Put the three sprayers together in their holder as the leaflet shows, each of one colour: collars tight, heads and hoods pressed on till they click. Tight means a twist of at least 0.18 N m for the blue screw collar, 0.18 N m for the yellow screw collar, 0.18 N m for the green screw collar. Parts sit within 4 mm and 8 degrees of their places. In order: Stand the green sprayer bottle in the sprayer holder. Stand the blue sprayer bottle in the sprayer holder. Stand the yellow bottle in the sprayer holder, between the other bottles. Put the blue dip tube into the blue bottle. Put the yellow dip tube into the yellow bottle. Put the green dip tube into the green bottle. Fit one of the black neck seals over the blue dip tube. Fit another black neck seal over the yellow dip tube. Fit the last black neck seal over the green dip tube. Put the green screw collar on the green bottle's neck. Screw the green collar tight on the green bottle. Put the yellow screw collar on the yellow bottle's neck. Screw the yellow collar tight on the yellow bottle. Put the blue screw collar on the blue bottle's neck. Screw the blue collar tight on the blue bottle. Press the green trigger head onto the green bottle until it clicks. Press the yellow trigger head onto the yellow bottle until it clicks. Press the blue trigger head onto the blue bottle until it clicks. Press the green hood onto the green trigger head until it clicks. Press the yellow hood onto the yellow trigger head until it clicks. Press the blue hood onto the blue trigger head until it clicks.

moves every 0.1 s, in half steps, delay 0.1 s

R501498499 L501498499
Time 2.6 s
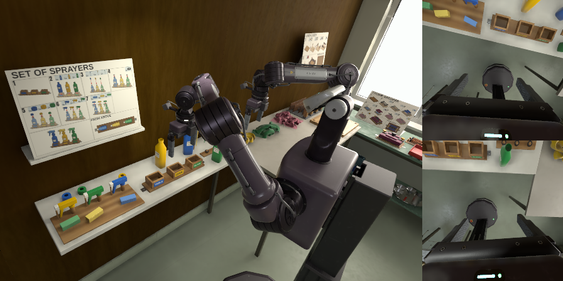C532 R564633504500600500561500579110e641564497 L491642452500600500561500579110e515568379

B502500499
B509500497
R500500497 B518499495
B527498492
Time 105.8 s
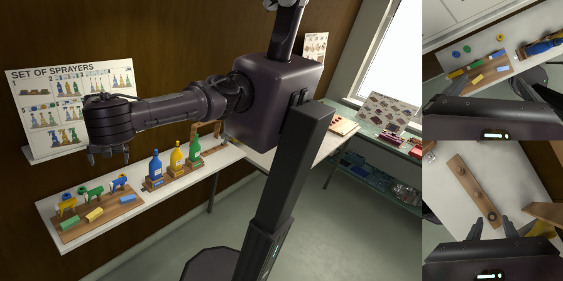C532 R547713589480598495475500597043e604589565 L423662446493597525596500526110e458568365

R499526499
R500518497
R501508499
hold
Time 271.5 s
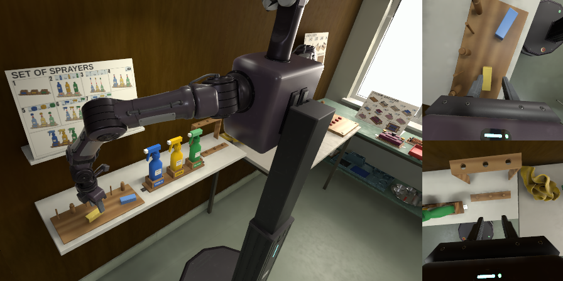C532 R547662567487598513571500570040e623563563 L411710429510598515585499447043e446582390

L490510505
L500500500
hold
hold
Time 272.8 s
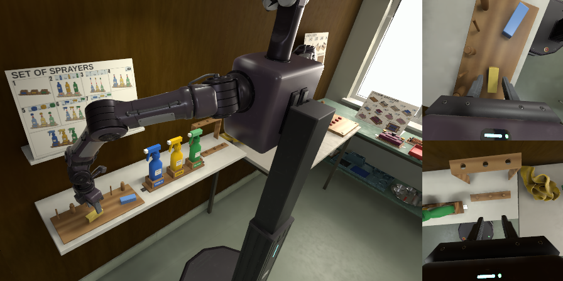C532 R547662567487598513571500570040e624563563 L410711430509598515585500447043e446584393

L506524503
L506528503
L504526501
L504518501
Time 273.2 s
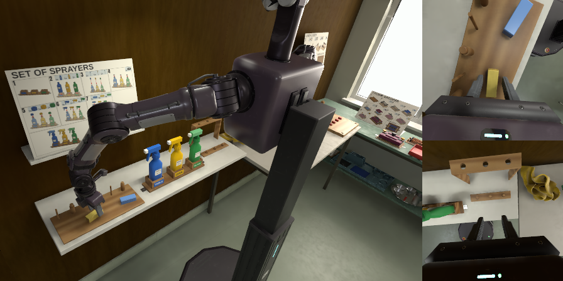C532 R547662567487598513571500570040e624563563 L411717430509598515585500448043e446589396

L503508500
hold
hold
L501496499500500500460
L501498499500500500460
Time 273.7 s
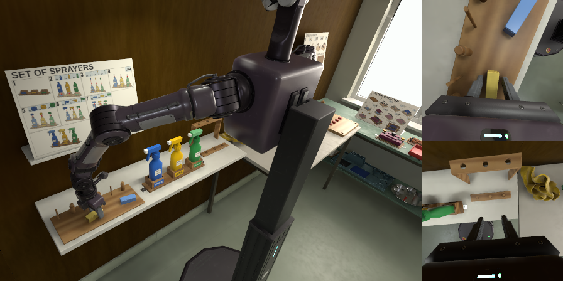C532 R547662567487598513571500570040e624563563 L411719430509598515585500448043e446589397

L501498499500500500460
hold
hold
L503498500501500501472
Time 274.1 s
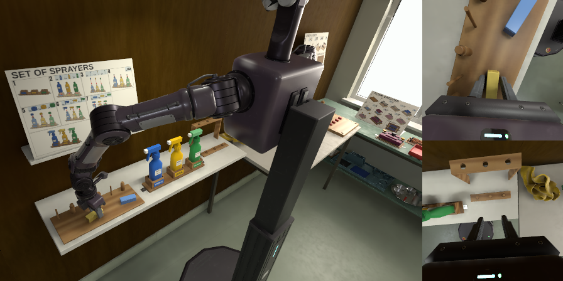C532 R547662567487598513571500570040e624563563 L411719430510598515585499448024e446590397

hold
L501498499500500500500
L503496500
L506484500
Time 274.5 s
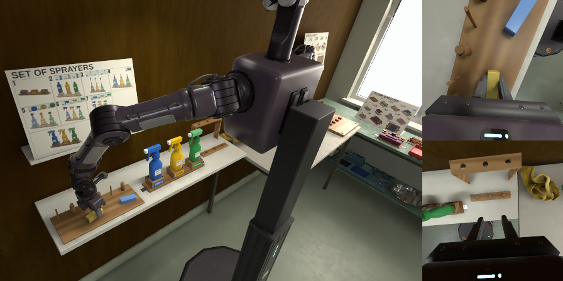C532 R547662567487598513571500570040e624563563 L411719430509598515585500448024e446589396

L511470502
L532452510500502500500
L555438520500504500500
L572434528500506500500
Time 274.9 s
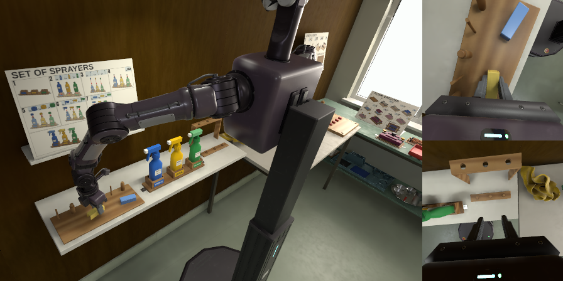C532 R547662567487598513571500570040e624563563 L416711432509598515585500447024e447582388

L580438534500506500500
L581442541500506500500
L580444546499506499500
L576444550500506497500
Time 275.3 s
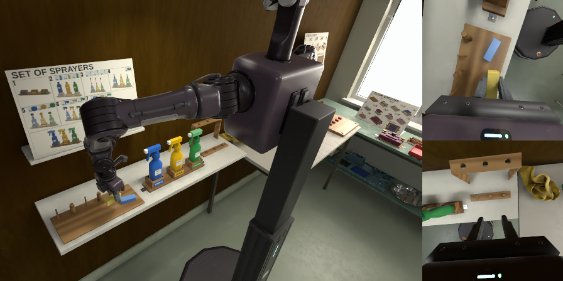C532 R547662567487598513571500570040e623563563 L433697440509599514582501443024e449576381

L576446550501506499500
L575448554500506500500e491488516
L575448557
L571448562500504500500
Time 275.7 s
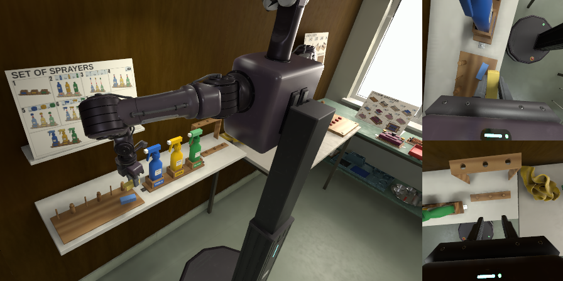C532 R547662567487598513571500570040e623563563 L449686452510598514580500440024e448574382

L570450563501506499500
L567452566500506500500
L566452568499504499500
L562452572500504500500e478492578
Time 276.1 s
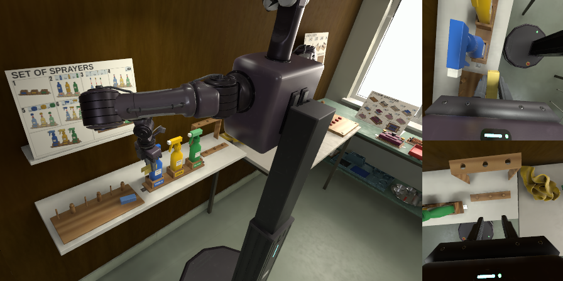C532 R547662567487598513571500570040e623563563 L463675467510599514578500437024e444574393

L560454574500506500500e482488589
L559456575500506500500e488492594
L556458581501506499500e495490601
L551462584501506499500
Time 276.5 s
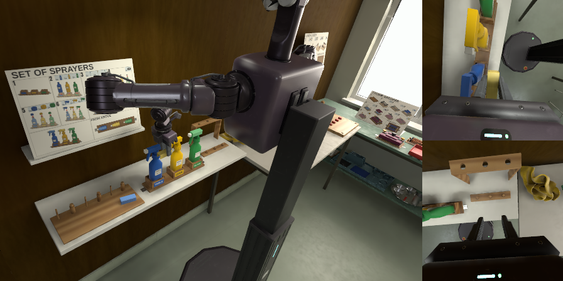C532 R547662567487598513571500570040e623563563 L476665484511599513575500434024e441571413

L548466584500506500500
L544474583500508500500
L535482578
L521496551501504499500
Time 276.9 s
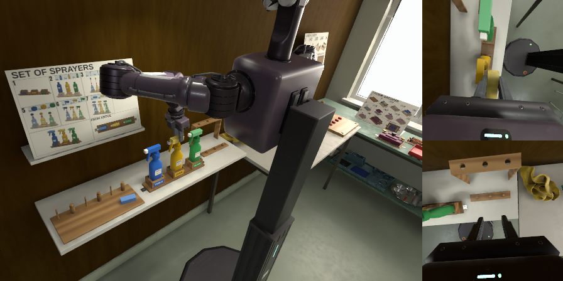C532 R547662567487598513571500570040e624563563 L487659505512599512572500430024e444570434

L511508524
L503510506
L500504500501500501500
hold
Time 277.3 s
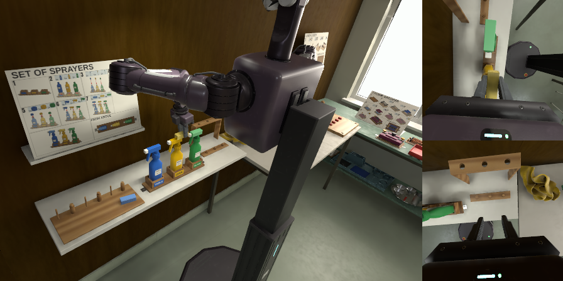C532 R547662567487598513571500570040e624563563 L488660508513598512571500429024e445571438

L501500499
hold
hold
hold
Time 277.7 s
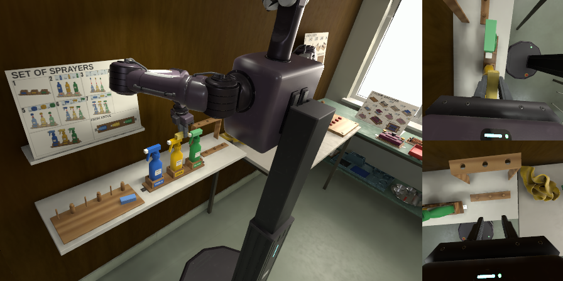C532 R547662568487598513571500570040e624563563 L488660509512598513571500429024e445571438

hold
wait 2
L500500497
L500500494
hold
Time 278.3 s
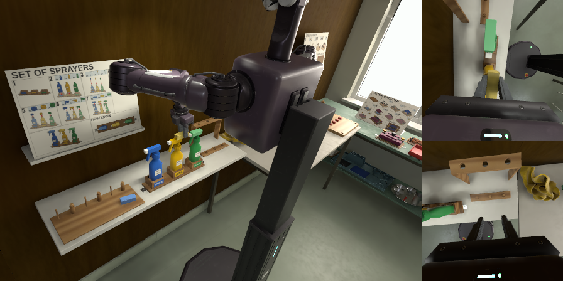C532 R547662567487598513571500570040e624563563 L488660509512598513571500429024e445571438

hold
hold
L493500496
L486500495499502499500
L480502495
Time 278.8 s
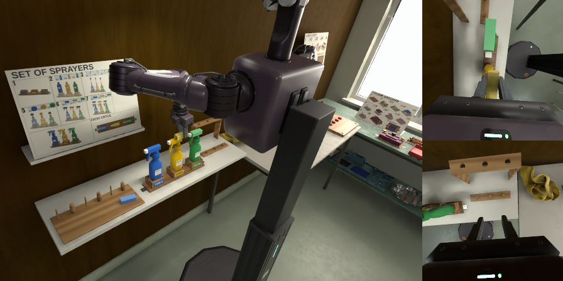C532 R547662567487598513571500570040e624563563 L487661508513598512570499429024e445571437

L480502495499500499500
L483502495499500499500
L487502496
L493504496499500499500
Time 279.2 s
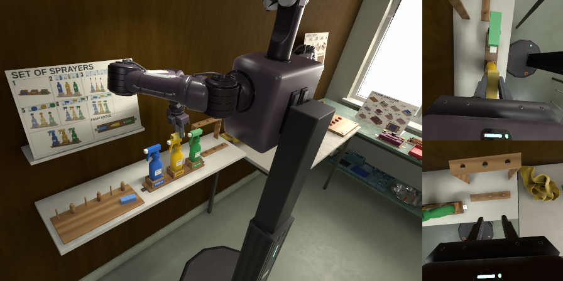C532 R547662567487598513571500570040e624563563 L483661508514598511570498429024e444571436

L498506496
L500508497
L500510497
L501512496
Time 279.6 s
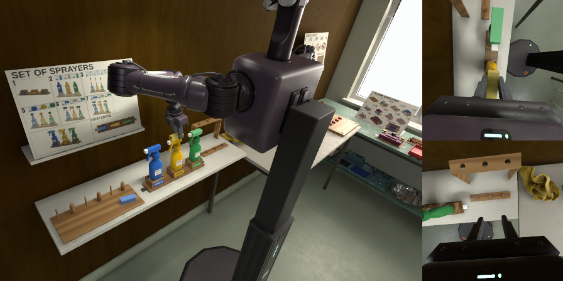C532 R547662567487598513571500570040e624563563 L482663508514598510570497429024e445572436

L500518494
L501516499
L501514499e503504508
L500514497e503500511
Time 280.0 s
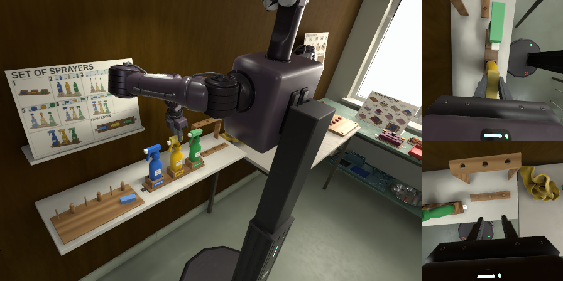C532 R547662567487598513571500570040e624563563 L483667508514598510570497429024e445574437

L498516496e502504504
L500518494
L500522494
L500524494499500501500
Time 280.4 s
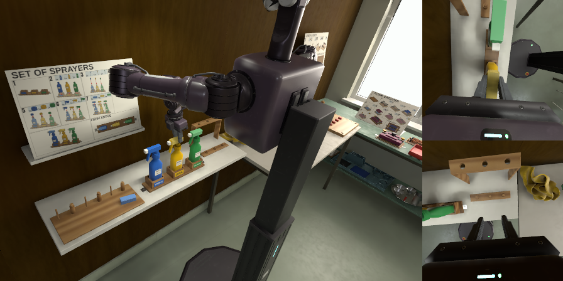C532 R547662567487598513571500570040e624563563 L483668508514598511570498429024e445574437

L498526493
hold
hold
L500518492
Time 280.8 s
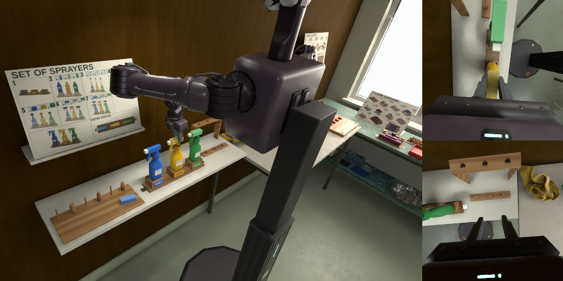C532 R547662567487598513571500570040e623563563 L483668509514598512570499429024e445574437

L498508490
L500500492
L500494492
L501490493
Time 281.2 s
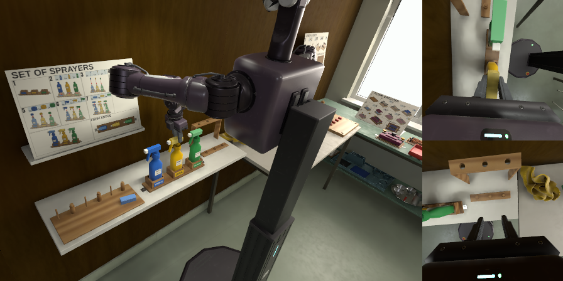C532 R547662568487598513571500570040e623563563 L482668508514599510570498429024e445574437

L501488496
hold
hold
L500498497
